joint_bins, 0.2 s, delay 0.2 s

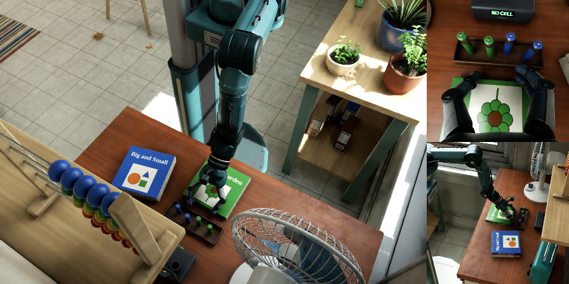R joints 17 62 79 92 10 -37 83, 260 -506 28, 3 -72 -69, -99 -10 6, 55, tips 0 -35 122, 10 34 123, -10 35 123. Torso joints 812. Camera 511 -812 927, -31 47 -83, 85 52 -3

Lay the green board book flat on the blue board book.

115 139 125 150 127 109 132 135 128 128 128 128 128 128 128 128 128 128
